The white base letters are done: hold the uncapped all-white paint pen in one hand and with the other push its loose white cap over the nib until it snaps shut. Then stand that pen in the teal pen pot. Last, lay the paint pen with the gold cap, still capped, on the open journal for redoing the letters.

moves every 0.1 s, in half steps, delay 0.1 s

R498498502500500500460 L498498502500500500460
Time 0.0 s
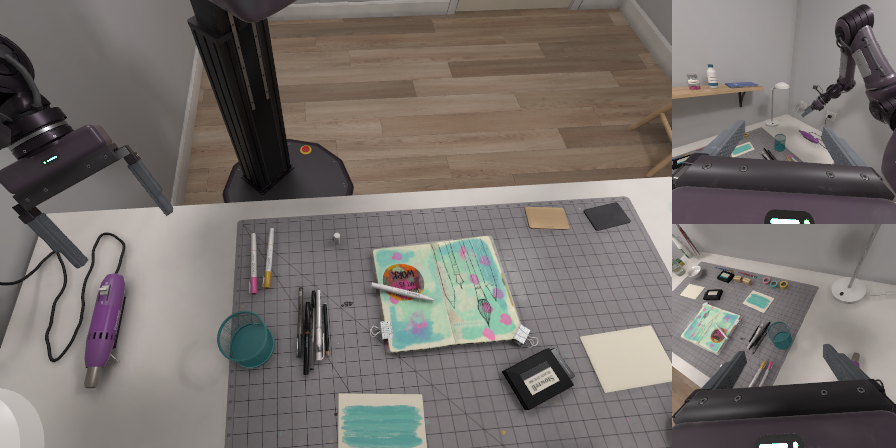C563 R433606301545573449418511444110e448501354 L541556386441507420420502560110e569592505

R508504502500498500460 L496508498502498500460
R524512503500494502460 L490522491504498498460
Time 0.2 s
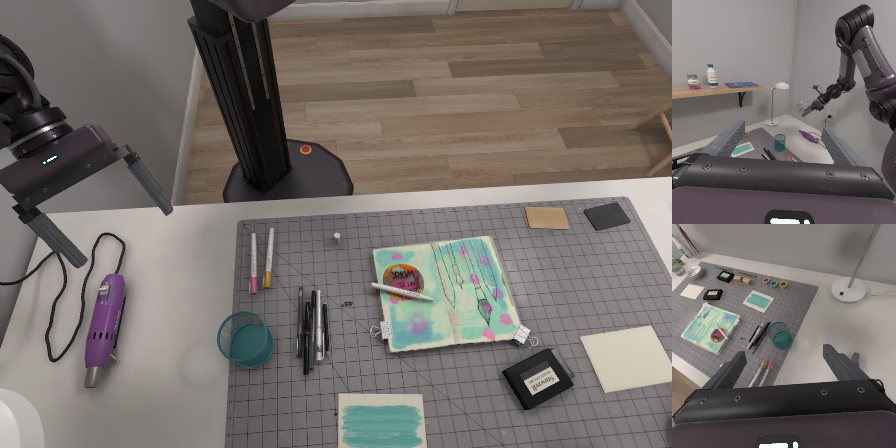C563 R434606301545573449418511443110e448501354 L541556385441507420420501559110e569592505

R548524507500488504460 L483542481508496496500
R570536508500482504460 L476562471512492495500
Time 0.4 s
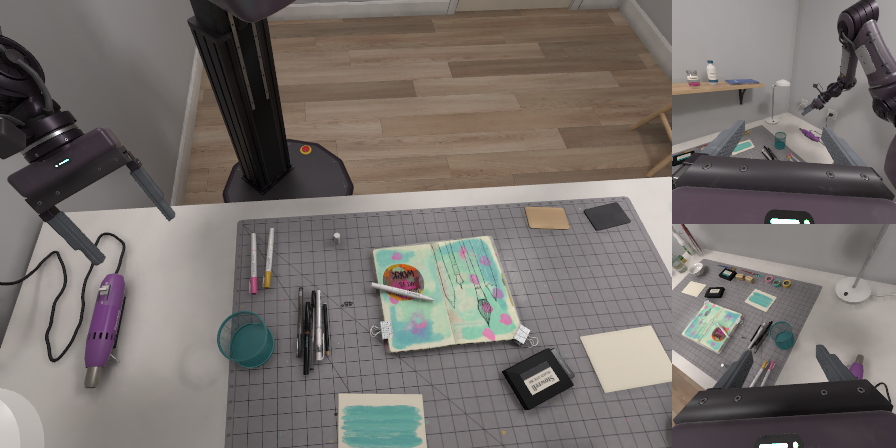C563 R437608301546574451420510441083e449502354 L539559384442510419419501559107e569593504

R586544509500480506464 L470578464516488493460
R592548509500478506500 L466586462519488491460
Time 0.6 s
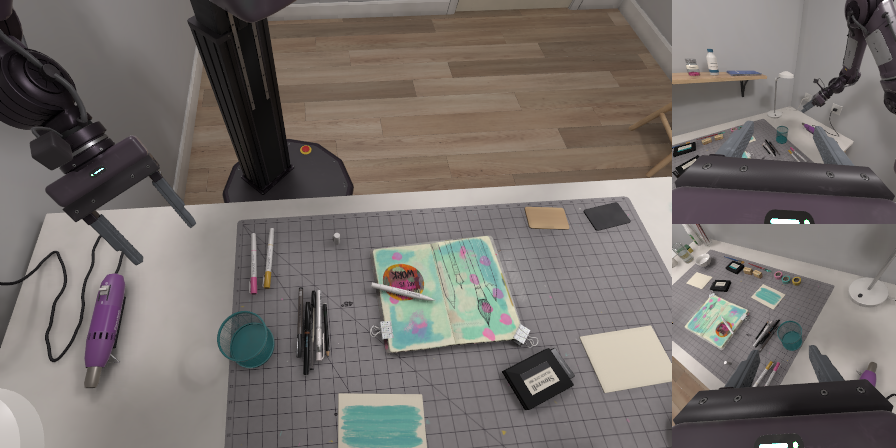C563 R446613302548575454424509435066e453504353 L536567380445515418417499556078e569594503

R593550512500478506500 L466588462519488491474
R593548512500478506500 L466588460518488493500
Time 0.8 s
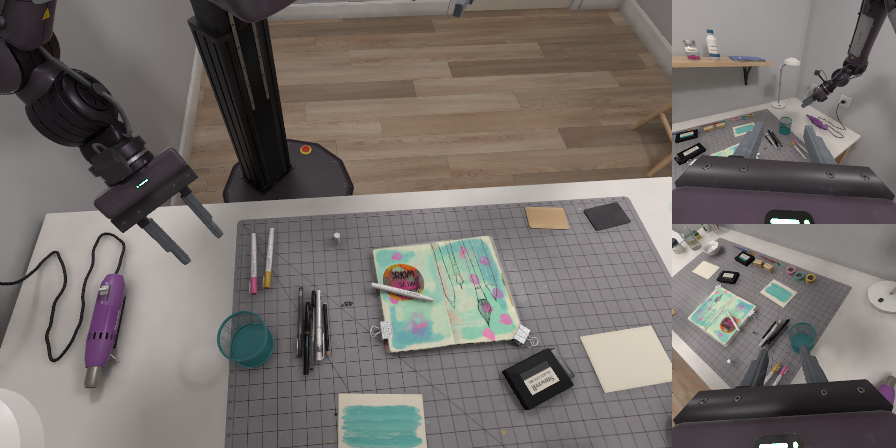C563 R459620303550576459432507427040e462508353 L532580374450525417414498551045e568596499

R593548512500476506500e550528507 L464588460518488493500
R594548510500476506500e548530507 L466588462519488491500
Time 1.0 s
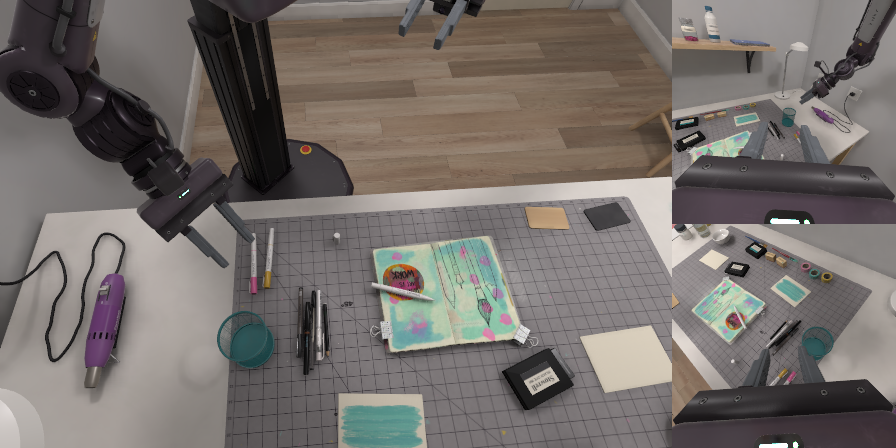C563 R470626304552577464438505421040e468511354 L528590369455532417412497547045e568599494

R592548509500478506500e551534511 L466586462519488491500
R592548509500478506500e569548518 L466588462519488491500
